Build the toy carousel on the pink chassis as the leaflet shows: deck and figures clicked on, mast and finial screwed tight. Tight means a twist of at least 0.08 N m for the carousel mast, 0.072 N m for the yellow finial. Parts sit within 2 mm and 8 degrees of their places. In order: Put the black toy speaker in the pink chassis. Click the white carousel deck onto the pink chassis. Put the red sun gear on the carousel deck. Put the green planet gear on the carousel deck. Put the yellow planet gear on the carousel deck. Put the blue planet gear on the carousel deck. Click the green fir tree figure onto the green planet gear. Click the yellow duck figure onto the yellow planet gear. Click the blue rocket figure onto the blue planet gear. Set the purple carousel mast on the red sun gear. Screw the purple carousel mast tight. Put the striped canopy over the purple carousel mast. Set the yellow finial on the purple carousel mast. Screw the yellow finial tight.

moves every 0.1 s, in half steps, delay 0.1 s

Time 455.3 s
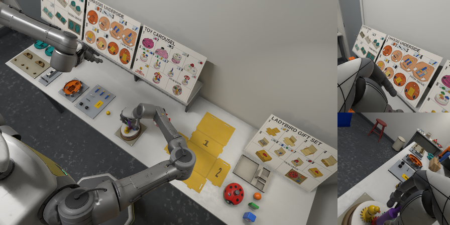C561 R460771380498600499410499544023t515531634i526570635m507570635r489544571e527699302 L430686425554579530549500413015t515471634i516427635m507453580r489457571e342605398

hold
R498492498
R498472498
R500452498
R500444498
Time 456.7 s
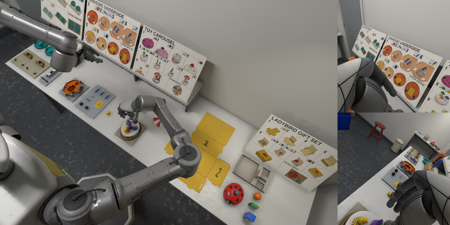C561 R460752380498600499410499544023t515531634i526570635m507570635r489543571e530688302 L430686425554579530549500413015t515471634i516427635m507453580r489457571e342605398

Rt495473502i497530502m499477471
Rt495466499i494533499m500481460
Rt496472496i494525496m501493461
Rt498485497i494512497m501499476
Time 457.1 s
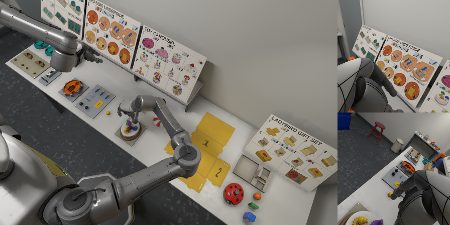C561 R460752380498600499410499544053t511505636i522600638m506548605r489543571e530688302 L430686425554579530549500413015t515471634i516427635m507453580r489457571e342605398

hold
Rm500499496
hold
R500498498500498498500t501503500i500494501
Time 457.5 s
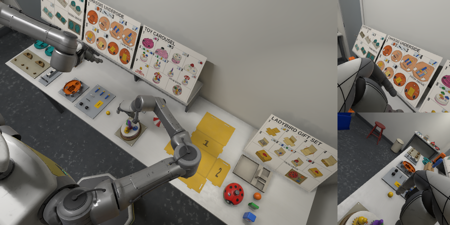C561 R460752380498600499410499544073t509490633i517612634m507547580r489543571e530688302 L430686425554579530549500413015t515471634i516427635m507453580r489457571e342605398

R508504503497484496500t501507500i500490501
R517510508493470493500t502509501i500489501
R521510511491464491500t502509500i500490500
R521508511491464489500t502510500i500490500
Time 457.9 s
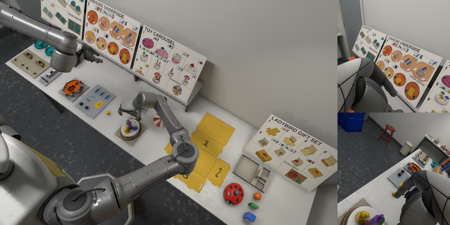C561 R463754381503600495404504528057t510500634i517599635m507547580r489543571e527689307 L430686425554579530549500413015t515471634i516427635m507453580r489457571e342605398

R521508509491464489500t502510500i500490500
R523508509491462489500t502510500i500490500
R523508509491462489500t502511500i500489500
R523508509491462489500t502511500i500489500
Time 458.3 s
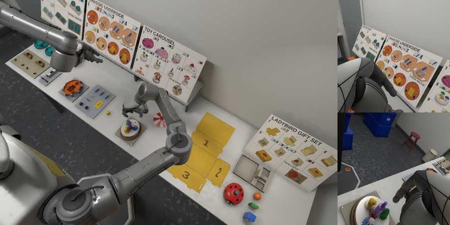C561 R469756384512599491401512500037t512513634i517585635m507547580r489543571e521688316 L430686425554579531549500413015t515471634i516427635m507453580r489457571e342605398

R523508509491462489500t502510500i500494500
R521508509491464489500t501508500i499495500
R521508509493464489500t499497500i499498500
R523508509491462489500t500503499i501490498m500500499r500500499
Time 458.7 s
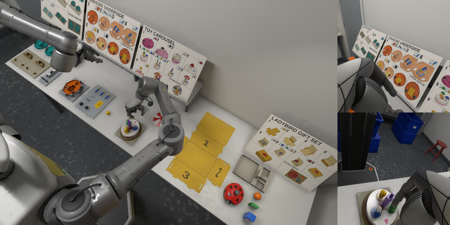C561 R474758386521597490405518473024t514522634i516578636m507547580r489543571e514686324 L430686425554579530549500413015t515471634i516427635m507453580r489457571e342605398

R523508509491462489500t500500501i500498500m500501500r500501500
R523508507491462489500t501504500
R523508507494462487500i499500500m500500501
R523508507494462487500t501511498i501489498m500500498r500500498
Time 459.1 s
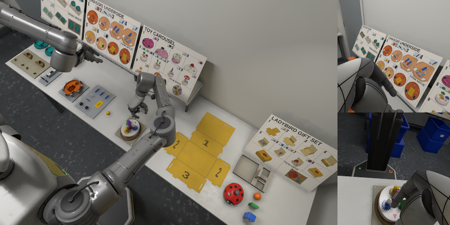C561 R479760388530595491418521448021t514524634i516575635m507547580r489544571e506685332 L430686425554579530549500413015t515471634i516427635m507453580r489457571e342605398

R523510507491462489500t500499500i500499500m500500501r500499500
R523508507491464489500t500499501i500504501m500500501
R523508507491464489500
R524508505492462487500
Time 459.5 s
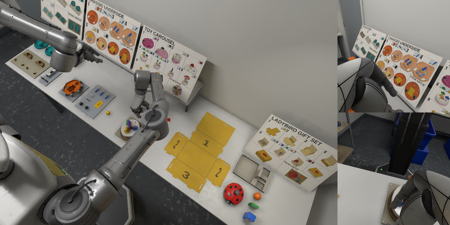C561 R485762390539592495436523426019t514526634i517575636m507547580r489543571e498684338 L430686425554579530549500413015t515471634i516427635m507453580r489457571e342605398

R523508507493462489500
R523508507493462489500
R524510505491462489500
R524510505491462489500
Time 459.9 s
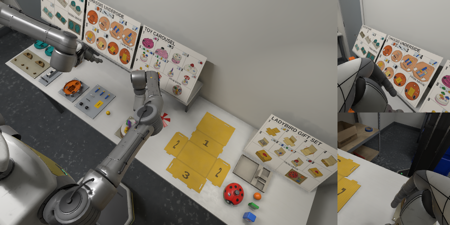C561 R489764392545589500457522412019t514526634i517576636m507547580r489543571e493684341 L430686425554579530549500413015t515471634i516427635m507453580r489457571e342605398

R522510503493462489500
R520512502493462489500
R518516502491462489500
R514518502491464489500
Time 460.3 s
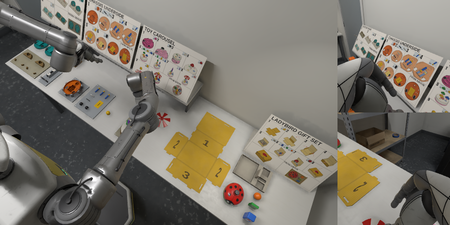C561 R495767394551586509488517402019t514526634i517576636m507547580r489543571e488684344 L430686425554579530549500413015t515471634i516427635m507453580r489457571e342605398

R512520499493464489500
R510520497493462489500
R508522497491462491500
R506524497491462491500
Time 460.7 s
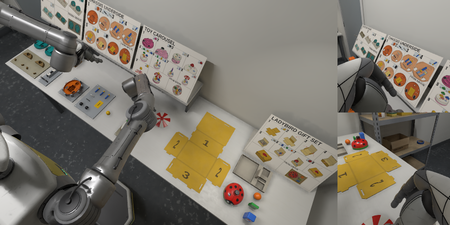C561 R497772395553583518516511402019t514526634i517576636m507547580r489543571e485684345 L430686425554579530549500413015t515471634i516427635m507453580r489457571e342605398

R504526497493464491500
R504528497493464489500
R504528497491464491500
R504530497493466491500
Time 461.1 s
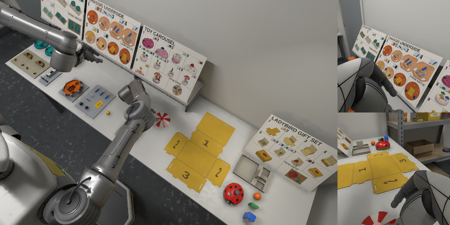C561 R498778395553580527542503409019t514526634i517576636m507547580r489543571e483685345 L430686425554579530549500413015t515471634i516427635m507453580r489457571e342605398

R508534499495478493500
R510538501499488496500
R506524501500496500500
R502508496
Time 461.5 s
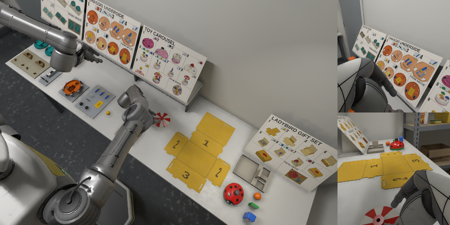C561 R500785396552579532552500414019t514526634i517576636m507547580r489543571e481690345 L430686425554579530549500413015t515471634i516427635m507453580r489457571e342605398

R500498496
hold
hold
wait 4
R506506499
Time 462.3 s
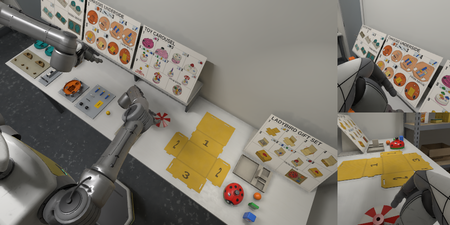C561 R500785396552579531552500414019t514526634i517576636m507547580r489543571e481690345 L430686425554579530549500413015t515471634i516427635m507453580r489457571e342605398

R514514502
R518520504
R520520504
R519520506
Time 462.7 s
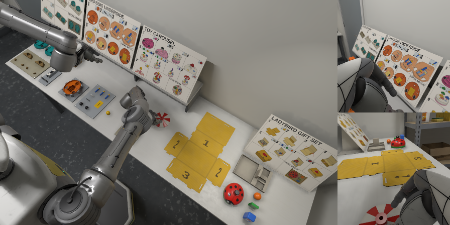C561 R503789398552580531551500414019t514526634i517576636m507547580r489543571e480694345 L430686425554579530549500413015t515471634i516427635m507453580r489457571e342605398

R518518504
R516514504
R512510501
R506506499
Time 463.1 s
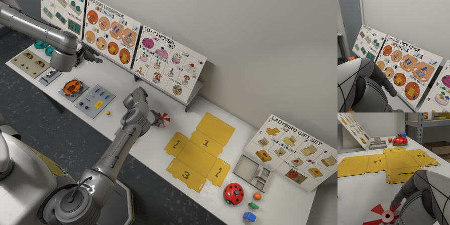C561 R506793399552579531551500414019t514526634i517576636m507547580r489543571e479698344 L430686425554579530549500413015t515471634i516427635m507453580r489457571e342605398

hold
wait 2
Rt501505500i500496500
Rt501506500i500495500
Rt501506500i500494500
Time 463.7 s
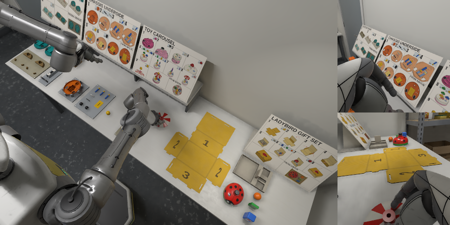C561 R506793399552579531552500414014t515530634i517573636m507547580r489543571e478699344 L430686425554579530549500413015t515471634i516427635m507453580r489457571e342605398

Rt501505500i500494500
Rt501504500i500494500
Rt500501499i500497499
Rt500506498i500494498m500500498r500501499
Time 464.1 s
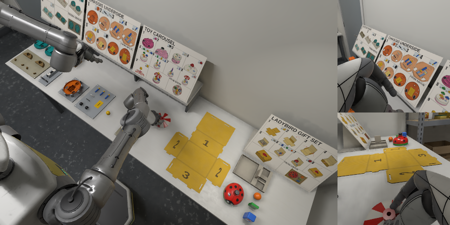C561 R506793399552579532552500414009t516532635i517569636m507547580r489543571e478699344 L430686425554579530549500413015t515471634i516427635m507453580r489457571e342605398

Rt501508497i501493497m500500496r500500497
Rt501509498i501493498r500500497
Rt500508498i501493498m500500497r500500497
R500492498t500508498i501492498m500500497r500500497
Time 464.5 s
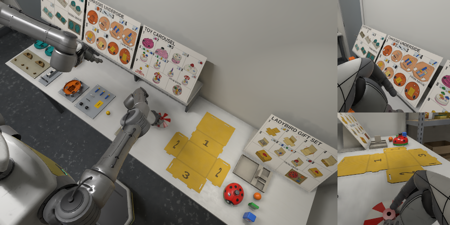C561 R506793399552579531552500414009t516533634i517568635m507547577r489543568e478699344 L430686425554579530549500413015t515471634i516427635m507453580r489457571e342605398

R500484498t500508498m500500497r500500497
R500474496t500508498m500500497r500500497
R500468496t500509498m500500497r500501497
R500470496t500509498m500500497r500501497
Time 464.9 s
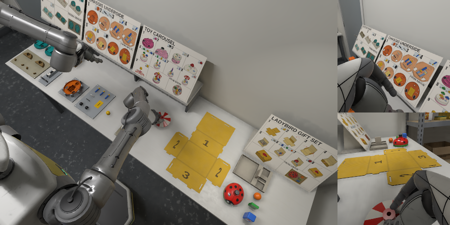C561 R506790399552579532552500414009t516533634i517568635m507547573r489544564e480696344 L430686425554579530549500413015t515471634i516427635m507453580r489457571e342605398

R500482496t500509498m500500497
Rt500508498m500500497r500501498
Rt500508498m500501498
Rt500508498m500501498r500501499
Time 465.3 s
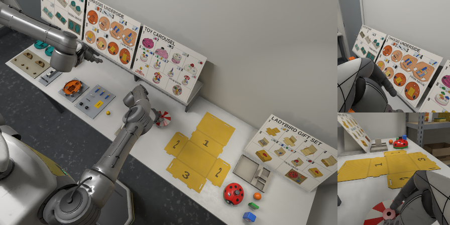C561 R506787399552579532552500414008t516533634i516568635m507547569r489545561e482693344 L430686425554579530549500413015t515471634i516427635m507453580r489457571e342605398

R497474496500492500500t500508498r500502499
R489432491500480500500t500508498
R486398486502470500500t500508498
R482388484502466500500t500508498
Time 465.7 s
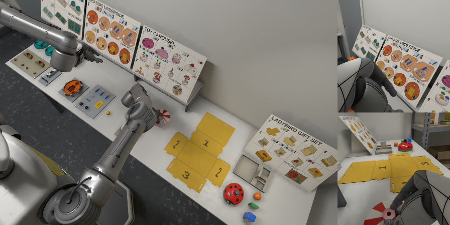C561 R504776398548579538562501422009t516533634i516568635m507548567r489547560e488679344 L430686425554579530549500413015t515471634i516427635m507453580r489457571e342605398

R480390483500466500500t500508498
R476398483498468500500t500508498
R466412480500468500500t500508498
R451432474500468500500t500508498
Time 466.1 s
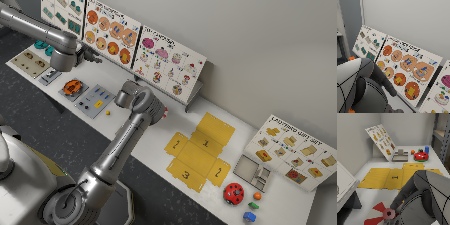C561 R500757396538579548577501437009t516533634i516568635m507548567r489547560e493661342 L430686425554579530549500413015t515471634i516427635m507453580r489457571e342605398

R434458466500466500500t499508498
R417480457500466500500t499508498
R407492454500468500500t499508498
R403498452500468500500t499508498
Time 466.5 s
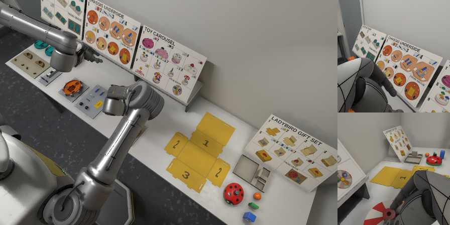C561 R482749388524579557592502460009t516533634i516568635m507548567r489547560e490647341 L430686425554579530549500413015t515471634i516427635m507453580r489457571e342605398

R403504454500468500500t499508498
R405512454500468502500t499508498
R424524462500474502500t499509498e457518523
R455536476500484500500t499509498e478536517
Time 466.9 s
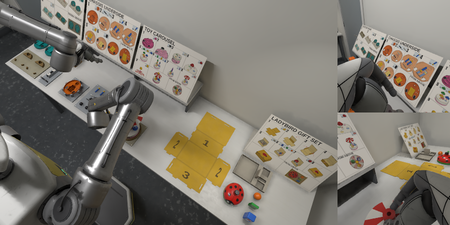C561 R464751381511579561598502479009t516533634i516568635m507548567r489547560e483647345 L429686425554579530549500413015t515471634i516427635m507453580r489457571e342605398

R481536488500492500500t499509498e497542510
Rt499508498e504526502
R500504496t499508498
Rt499508498
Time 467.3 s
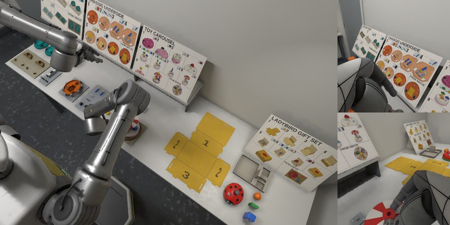C561 R460757379508579561599502485009t516533634i516568635m507548567r489547560e480653347 L430686425554579530549500413015t515471634i516427635m507453580r489457571e342605398

Rt499508498
Rt499508498
Rt499508498
R503500494t499508498
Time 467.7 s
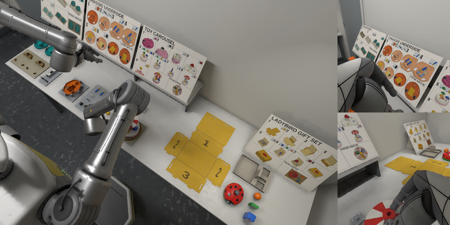C561 R459757379508579561599502485009t516533634i516568635m507548567r489547560e479653347 L429686425554579530549500413015t515471634i516427635m507453580r489457571e342605398

R501502492t499508498
R499504492502500500500t499508498
R499506494t499508498
R500508496t499509498
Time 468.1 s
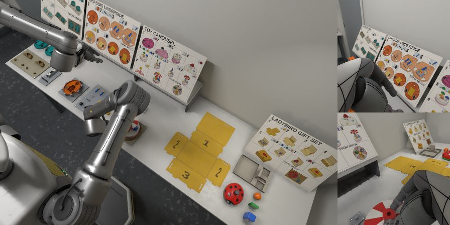C561 R459758378508578562599502485009t516533634i516568635m507548567r489547560e479654348 L430686425554579530549500413015t515471634i516427635m507453580r489457571e342605398

R500510498t499509498
Rt499509498
Rt498508497
Rt498508497
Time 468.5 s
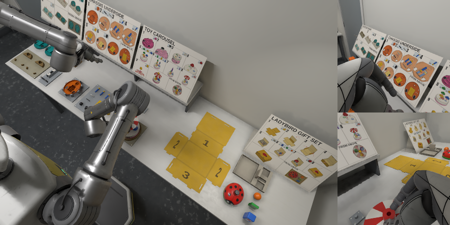C561 R459760378508578562599502485009t516533634i516568635m507548567r489547560e479656348 L430686425554579530549500413015t515471634i516427635m507453580r489457571e342605398

Rt498508498
R500500496t498508498
R500508496t498509498e512518498
R500518498t498509498e514532498
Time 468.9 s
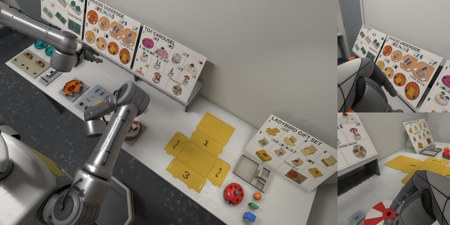C561 R459760378508578562599502485009t516533634i516568635m507548567r489547560e479656348 L430686425554579530549500413015t515471634i516427635m507453580r489457571e342605398

R500524498t498509498e514536498
R500524498t498508498i502491498e512538498
R500514496t498508498
Rt498509498
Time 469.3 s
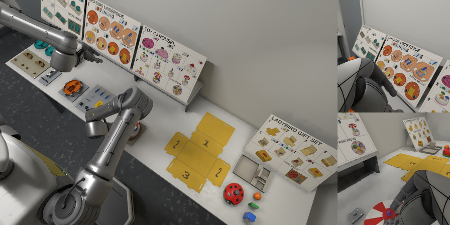C561 R459765378508578562599502484009t516533634i517568636m507548567r489547560e482664347 L430686425554579530549500413015t515471634i516427635m507453580r489457571e342605398

Rt498509497
Rt498509497
Rt498507498i500494498
Rt499502500i500498500
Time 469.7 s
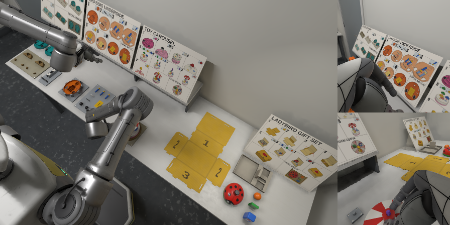C561 R459765378508578562599502485009t516533634i517568636m507548567r489547560e482664347 L429686425554579530549500413015t515471634i516427635m507453580r489457571e342605398

Rt500499500i501500500
Ri501500500
Rt500499500i500501500
Rt500499500
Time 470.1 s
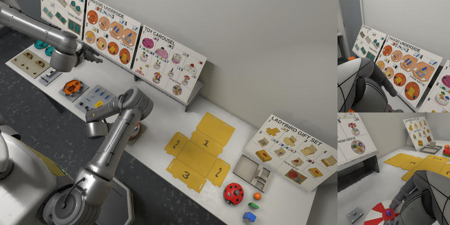C561 R459765378508578562599502485012t515531634i518569636m507548567r489547560e482664347 L430686425554579530549500413015t515471634i516427635m507453580r489457571e342605398

Rt500497500i500503500
Rt499495500i499505500m500499504r500498503
Rm500499506r500497507
Rt500498500m500500507r500497507
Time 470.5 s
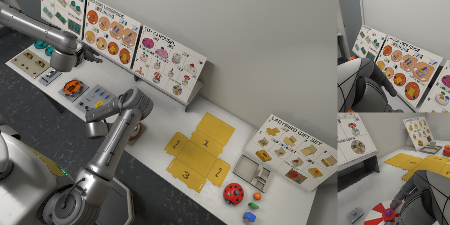C561 R459765378508578562599502485018t515527634i517574636m507547571r489545563e482664347 L430686425554579530549500413015t515471634i516427635m507453580r489457571e342605398

Rm500500507r500499506
Rm500500506r500500504
Rm500499504r500500503
Rm499500502
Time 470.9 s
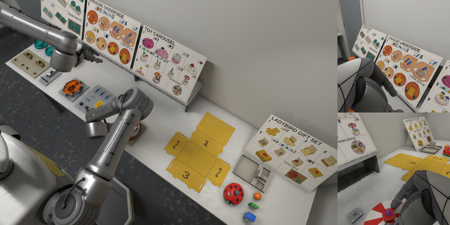C561 R459765378508578562599502485018t515527634i516575636m507547579r489544571e482664347 L430686425554579530549500413015t515471634i516427635m507453580r489457571e342605398

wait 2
R500496496m500500501
R499486494
R499474490
R498458484
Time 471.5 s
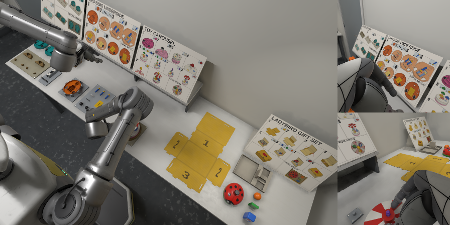C561 R459763377508578562599502485018t515527634i516575636m507547580r489544571e482661347 L430686425554579530549500413015t515471634i516427635m507453580r489457571e342605398

R498448480
R498462484
hold
R500498498
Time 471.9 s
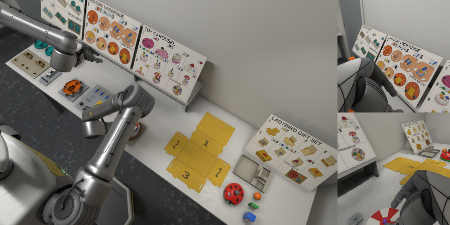C561 R459755374508578562599502485018t515527634i516575636m507547580r489544571e484656346 L429686425554579530549500413015t515471634i516427635m507453580r489457571e342605398

hold
hold
hold
Rt500499500i500501500m500500501
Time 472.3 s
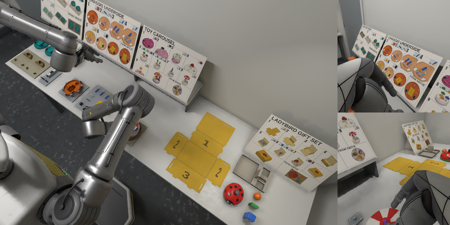C561 R459755375508578562599502485018t515526634i516575636m507547580r489544571e484656346 L430686425554579530549500413015t515471634i516427635m507453580r489457571e342605398

Rt499492501i501511501m499501512
Rt496479502i502523502m499514536
Rt495470500i505527500m498546550
Rt496473497i507521498m501560538
Ri507514497m501547516
